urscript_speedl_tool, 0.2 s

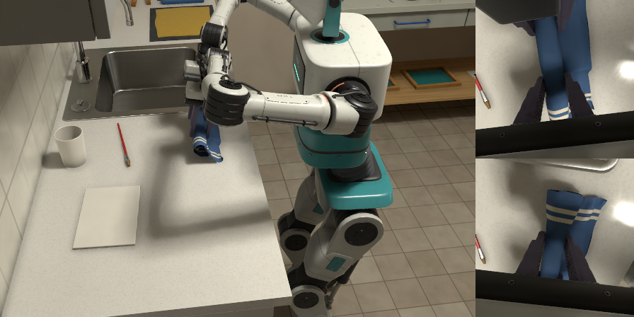R -129 866 1353, -21 96 -16, 97 23 11, 35. L -117 866 1259, -24 96 11, 97 23 11, 34. Base. Camera 923, 0 61 79, 100 0 0

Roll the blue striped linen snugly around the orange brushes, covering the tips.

speedl(in_tool([-0.012, -0.077, -0.076, 0.95, -0.01, -0.13]), a=5) # right
rq_move(188) # right
speedl(in_tool([0.009, -0.079, -0.081, 0.94, 0.00, 0.13]), a=5) # left
rq_move(188) # left
set_base([0.000, 0.000, 0.00])
